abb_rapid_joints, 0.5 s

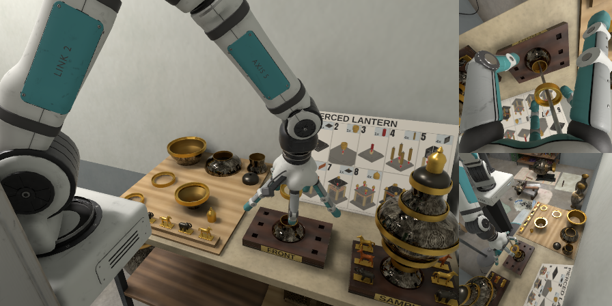R joints 48 25 118 22 33 -79, 424 -325 167, 21 6 -97, 95 23 22, 98, tips 0 -55 147, 106 -34 135, 36 46 147, -35 46 147, -101 -33 139. Torso joints 760. Base. Camera -187 -435 641, 80 36 -48, 38 -92 -5
MoveAbsJ [47.8,24.9,117.9,21.5,33.4,-79.4], vmax, fine, tool0;
g_MoveTo 98.1;
Set_thumb [0.0,-55.3,146.8];
Set_index [106.4,-34.4,135.1];
Set_middle [35.5,46.5,147.2];
Set_ring [-34.9,45.5,146.9];
Set_little [-101.4,-33.2,138.8];
Set_torso [759.8];
Set_base [0.0,0.0,0.0];

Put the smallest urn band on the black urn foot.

MoveAbsJ [47.8,35.4,116.9,29.1,24.5,-88.0], vmax, fine, tool0;
g_MoveTo 94.9;
Set_thumb [0.0,-55.1,146.8];
Set_index [105.9,-34.4,135.3];
Set_middle [33.1,45.8,147.0];
Set_ring [-32.7,45.1,146.7];
Set_little [-106.4,-34.7,134.4];
Set_base [-0.1,0.2,0.0];
